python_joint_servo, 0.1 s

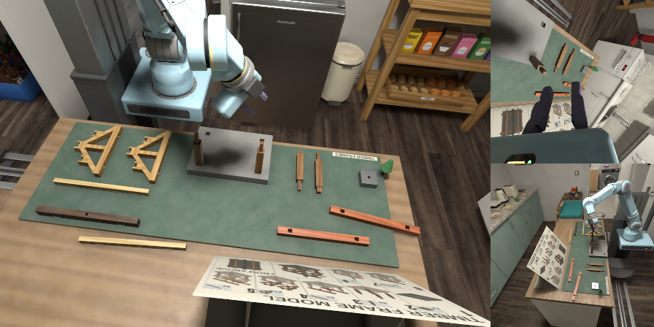R joints 86 25 35 84 -4 88 -40, 389 -389 270, 48 32 -81, 56 60 57, 30. Torso joints 478. Camera 396 -907 727, -3 60 -80, 99 11 4
arm.servo_j([1.506, 0.437, 0.616, 1.474, -0.065, 1.543, -0.705])
arm.gripper.move(0.030)
torso.move(0.478)

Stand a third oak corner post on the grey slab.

arm.servo_j([1.385, 0.523, 0.595, 1.370, -0.161, 1.601, -0.496])
